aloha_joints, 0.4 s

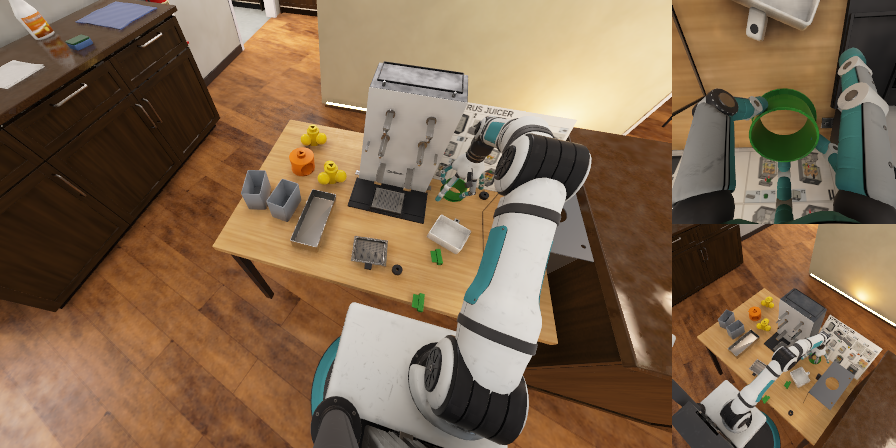R joints 5 56 67 0 58 -39, 735 -60 79, 0 0 -100, 84 55 0, 73, tips 0 -44 146, 93 -31 144, 26 36 146, -26 37 146, -90 -29 145. Torso joints 604. Base. Head 16 58. Camera 10 205 816, 51 15 -85, 28 -96 0
[0.092, 0.976, 1.162, 0.006, 1.004, -0.677, 0.46, 0.000, -0.044, 0.146, 0.093, -0.031, 0.144, 0.026, 0.036, 0.146, -0.026, 0.037, 0.146, -0.090, -0.029, 0.145, 0.604, 0.000, 0.000, 0.000, 0.280, 1.013]

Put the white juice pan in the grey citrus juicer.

[0.092, 1.020, 1.156, 0.006, 0.965, -0.678, 0.37, 0.000, -0.018, 0.137, 0.093, -0.031, 0.144, 0.012, 0.016, 0.139, -0.012, 0.017, 0.138, -0.091, -0.029, 0.145, 0.604, 0.000, 0.000, 0.000, 0.280, 1.013]
